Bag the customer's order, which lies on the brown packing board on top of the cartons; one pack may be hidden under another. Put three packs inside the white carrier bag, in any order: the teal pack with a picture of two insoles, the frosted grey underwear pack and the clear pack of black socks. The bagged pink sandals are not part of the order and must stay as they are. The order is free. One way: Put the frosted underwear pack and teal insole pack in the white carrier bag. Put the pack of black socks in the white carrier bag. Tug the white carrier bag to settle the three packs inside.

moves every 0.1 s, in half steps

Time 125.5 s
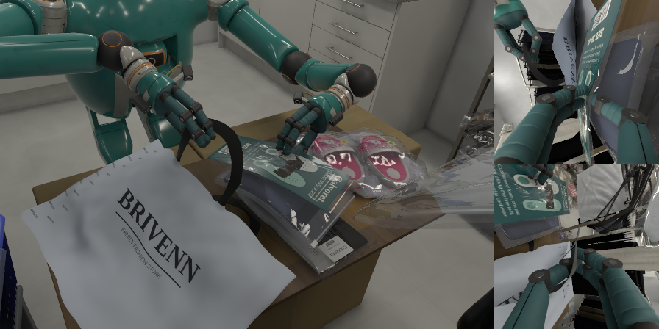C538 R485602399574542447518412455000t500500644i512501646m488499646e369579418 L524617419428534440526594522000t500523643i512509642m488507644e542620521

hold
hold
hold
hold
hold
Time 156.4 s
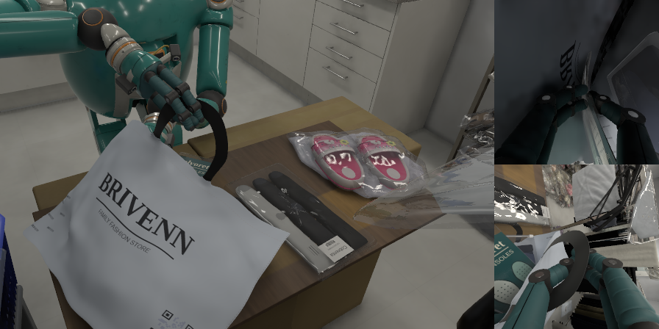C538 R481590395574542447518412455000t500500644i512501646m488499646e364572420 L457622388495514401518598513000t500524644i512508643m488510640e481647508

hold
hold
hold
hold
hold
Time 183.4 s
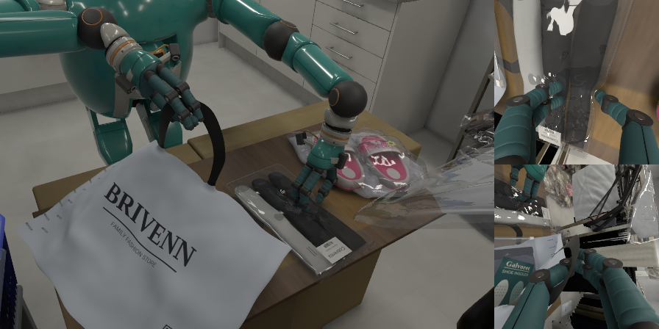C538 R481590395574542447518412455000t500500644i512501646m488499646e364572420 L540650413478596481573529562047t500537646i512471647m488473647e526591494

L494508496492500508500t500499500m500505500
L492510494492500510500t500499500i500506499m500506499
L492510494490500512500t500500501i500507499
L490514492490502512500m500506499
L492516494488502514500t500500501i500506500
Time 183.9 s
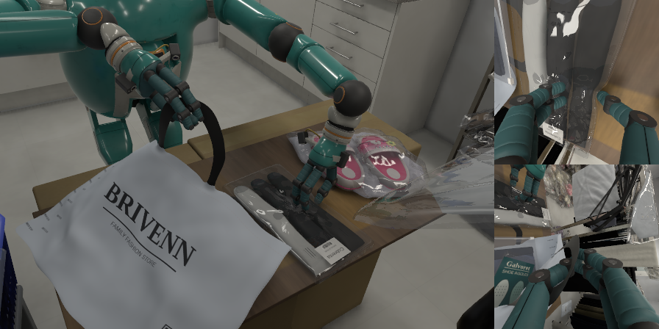C538 R481590395574542447518412455000t500500644i512501646m488499646e363572420 L539649412472593476571537560046t500539645i512475647m488478647e529593496

L492518492487500518500i500506499m500505500
L492522492485500520500i500507499m500504500
L490524492481502523500i500508499m500504500
L490526494479502525500m500504500
L490528494479502527500t500502501i500508499m500504501
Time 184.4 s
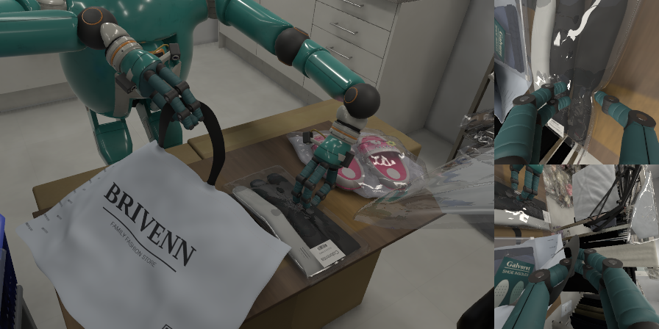C538 R481590395574542447518412455000t500500644i512501646m488499646e364572420 L538648411457582463563557553036t500535644i512477648m488485646e534597501

L490528494479502529500i500509498m500504500
L490528494479500529500i500504498m500505500
L490526496479500527500m500506500
L492524498481502525500m500505500
L492524498488502516500m500505500
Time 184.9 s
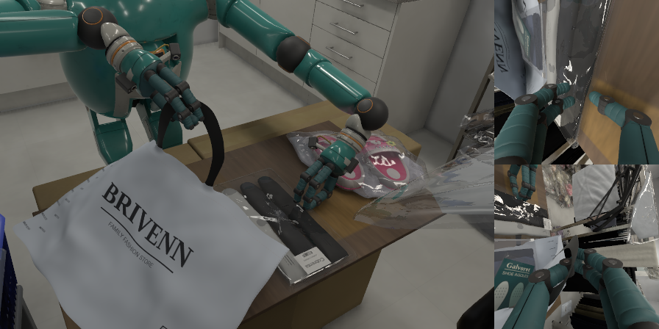C538 R481590395574542447518412455000t500500644i512501646m488499646e364572420 L538649411442564450549577541023t500527643i512482646m488491647e536604504

Lm500506500
L490522496498500504500m500505500
Lm500506500
Lt500500502i500503499m500504498
Lt500489499i500511496m500510494
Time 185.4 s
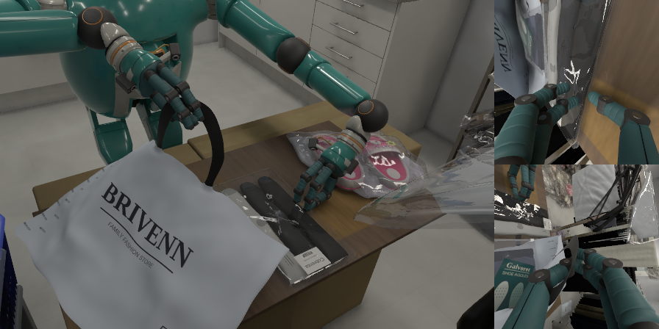C538 R481590395574542447518412455000t500500644i512501646m488499646e364572420 L538649411441563449549578540018t500525643i512482646m488498647e536605505

Lt500480495i500519493m500517490
Lt500480493i500520492m500519490
Lt500483493i500516494m500518491
L498506500t500483493m500518491
Lt500482492i500511495
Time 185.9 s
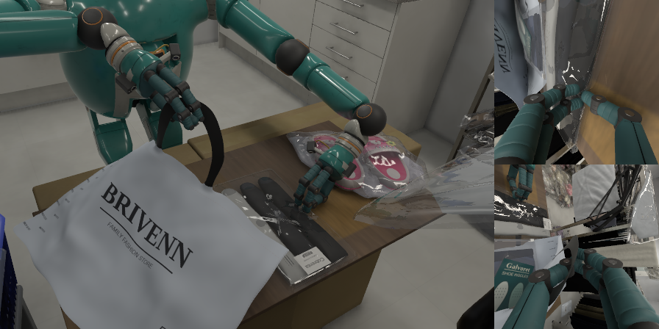C538 R481590395574542447518412455000t500500644i512501646m488499646e364572420 L537650410440562449548578540000t500516642i512497642m488504643e535606505

Lt500482492i500511495
hold
hold
Lt500482491i500512495
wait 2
Lt500482491i500513494
hold
Lm500518489
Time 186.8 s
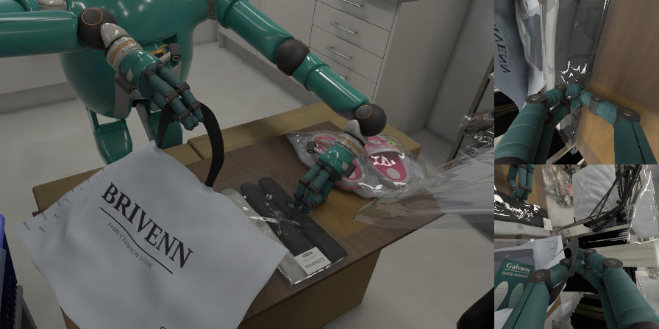C538 R481590395574542447518412455000t500500644i512501646m488499646e364572420 L536651410440562449548578540000t500514642i512498643m488502646e535606505

Lt500482491
hold
hold
hold
hold
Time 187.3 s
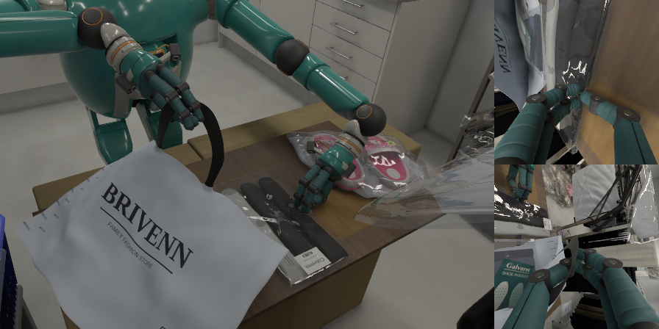C538 R481590395574542447518412455000t500500644i512501646m488499646e364572420 L536651410440562449548578540000t500514642i512498643m488501646e535606505

hold
hold
Lt500482492
hold
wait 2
Li500513494
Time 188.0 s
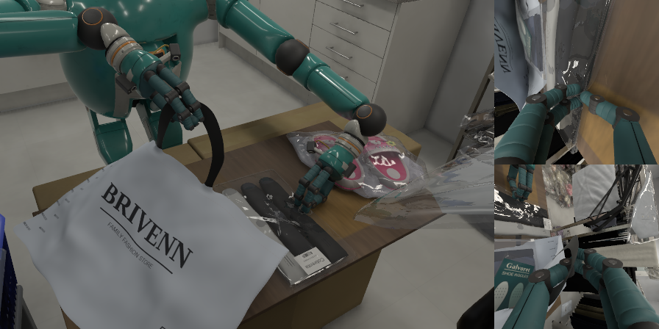C538 R481590395574542447518412455000t500500644i512501646m488499646e364572420 L536651410440562449548578540000t500514642i512498643m488501646e535606505

hold
hold
Lt500481490
hold
hold
hold
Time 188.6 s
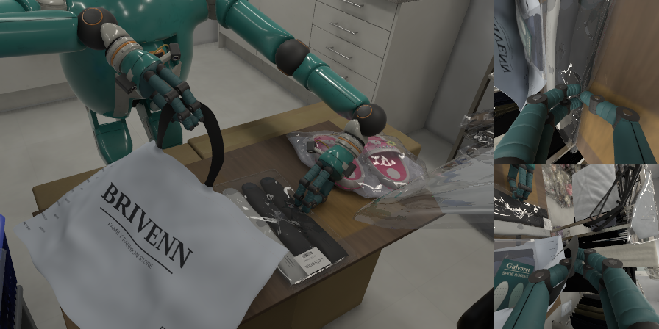C538 R481590395574542447518412455000t500500644i512501646m488499646e364572420 L536651410440562449548578540000t500514643i512498643m488502645e535606505

hold
hold
hold
hold
hold
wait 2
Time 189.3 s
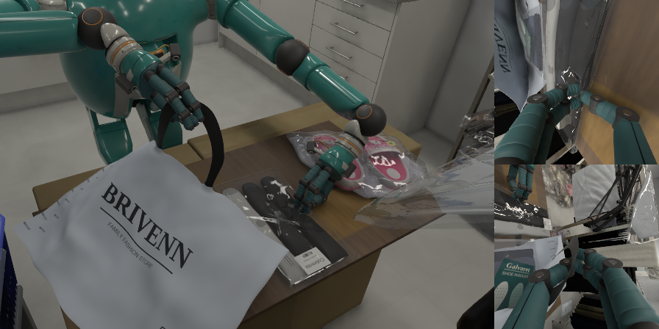C538 R481590395574542447518412455000t500500644i512501646m488499646e364572420 L536651410440562449548578540000t500514643i512498643m488502646e535606505

hold
hold
hold
Lt500483492
Li500513493m500521487
hold
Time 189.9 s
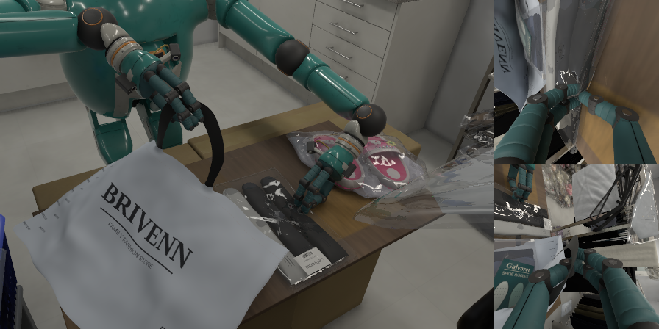C538 R481590395574542447518412455000t500500644i512501646m488499646e364572420 L536651410440562449548578540000t500512641i512498644m488500647e535606505

hold
hold
hold
hold
hold
hold
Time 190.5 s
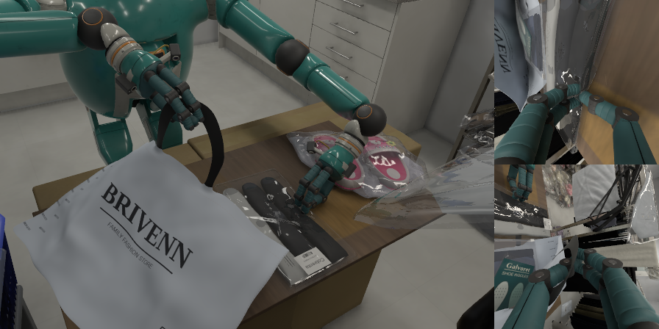C538 R481590395574542447518412455000t500500644i512501646m488499646e364572420 L537651410440562449548578540000t500513642i512498644m488500647e535606505

hold
Lt500482491
hold
hold
hold
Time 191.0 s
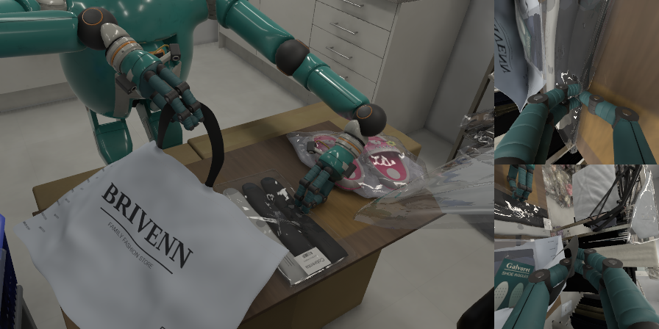C538 R481590395574542447518412455000t500500644i512501646m488499646e364572420 L537651410440562449548578540000t500513642i512499643m488500647e535606505

hold
hold
L498496500
L498486498
L496480498e508486504
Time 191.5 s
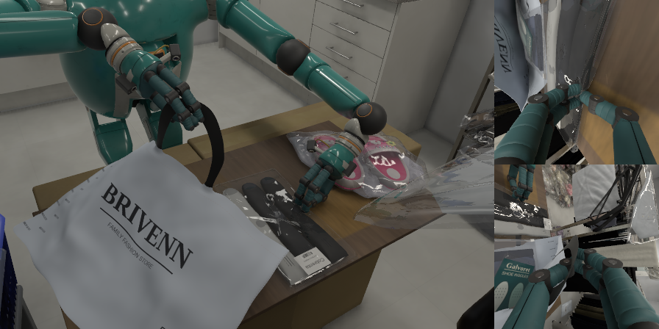C538 R481590395574542447518412455000t500500644i512501646m488499646e364572420 L537650411440562449548578540000t500513642i512500643m488500646e536606505

L494474496e508484504
L494472496e506488502
L492474494e504492500
L490472492e504492498
L488472490
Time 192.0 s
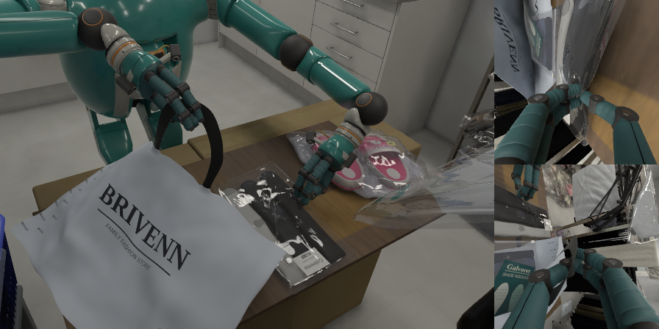C538 R481590395574542447518413455000t500500644i512501646m488499646e364572420 L535642409440562450548578540000t500514643i512500643m488501646e538603506

L488472490498500502500
L488474490
L494484494
hold
hold
